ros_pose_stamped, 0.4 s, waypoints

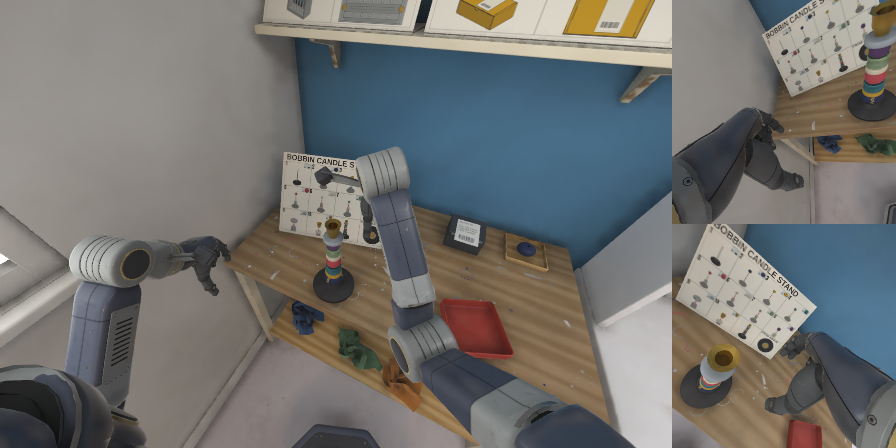R 552 -31 292, 0 0 -100, 99 -15 0, 72, tips 15 3 124, 24 88 125, 6 92 125, -10 40 67, -22 39 60. L 415 304 228, 3 -13 -99, -100 -9 -2, 51, tips 15 -1 125, 15 -91 126, 6 -43 74, -10 -40 66, -22 -39 60. Base. Camera 115 9 706, 71 7 -70, 10 -100 0
right_pose: {position: {x: 0.5520, y: -0.0314, z: 0.2915}, orientation: {x: -0.758, y: -0.652, z: 0.002, w: 0.001}}
right_gripper: {position: 0.0721}
right_thumb: {thumb_x: 0.0150, thumb_y: 0.0027, thumb_z: 0.1244}
right_index: {index_x: 0.0237, index_y: 0.0878, index_z: 0.1254}
right_middle: {middle_x: 0.0061, middle_y: 0.0917, middle_z: 0.1254}
right_ring: {ring_x: -0.0097, ring_y: 0.0397, ring_z: 0.0666}
right_little: {little_x: -0.0216, little_y: 0.0393, little_z: 0.0597}
left_pose: {position: {x: 0.4149, y: 0.3043, z: 0.2282}, orientation: {x: 0.736, y: -0.674, z: 0.055, w: 0.035}}
left_gripper: {position: 0.0509}
left_thumb: {thumb_x: 0.0153, thumb_y: -0.0011, thumb_z: 0.1248}
left_index: {index_x: 0.0154, index_y: -0.0907, index_z: 0.1256}
left_middle: {middle_x: 0.0062, middle_y: -0.0434, middle_z: 0.0744}
left_ring: {ring_x: -0.0098, ring_y: -0.0400, ring_z: 0.0664}
left_little: {little_x: -0.0216, little_y: -0.0393, little_z: 0.0597}
base: {forward: 0.0000, left: 0.0000, turn_left: 0.000}

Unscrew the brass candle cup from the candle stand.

right_pose: {position: {x: 0.5524, y: 0.0207, z: 0.3380}, orientation: {x: -0.837, y: -0.547, z: 0.000, w: 0.000}}
right_gripper: {position: 0.0504}
right_thumb: {thumb_x: 0.0150, thumb_y: 0.0140, thumb_z: 0.1244}
right_index: {index_x: 0.0237, index_y: 0.0784, index_z: 0.1255}
right_middle: {middle_x: 0.0061, middle_y: 0.0785, middle_z: 0.1254}
right_ring: {ring_x: -0.0098, ring_y: 0.0398, ring_z: 0.0664}
right_little: {little_x: -0.0215, little_y: 0.0393, little_z: 0.0596}
left_pose: {position: {x: 0.4498, y: 0.2642, z: 0.2167}, orientation: {x: 0.774, y: -0.609, z: 0.149, w: 0.090}}
left_gripper: {position: 0.0472}
left_thumb: {thumb_x: 0.0153, thumb_y: -0.0040, thumb_z: 0.1249}
left_index: {index_x: 0.0153, index_y: -0.0877, index_z: 0.1258}
left_middle: {middle_x: 0.0057, middle_y: -0.0435, middle_z: 0.0740}
left_ring: {ring_x: -0.0098, ring_y: -0.0400, ring_z: 0.0654}
left_little: {little_x: -0.0206, little_y: -0.0393, little_z: 0.0597}
base: {forward: 0.0001, left: 0.0000, turn_left: 0.000}
